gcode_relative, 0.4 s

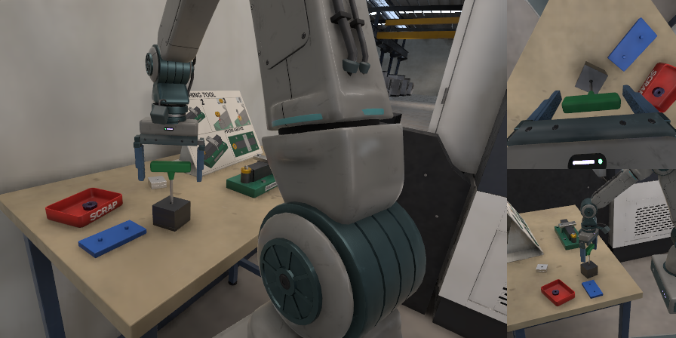R 492 -34 118, 1 0 -100, 50 86 1, 110. Base. Camera -47 198 338, 71 -62 -32, -63 -77 8

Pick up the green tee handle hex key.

G91 G1 X0.0 Y0.0 Z0.0 A0.0 B0.0 C0.0 S47.9
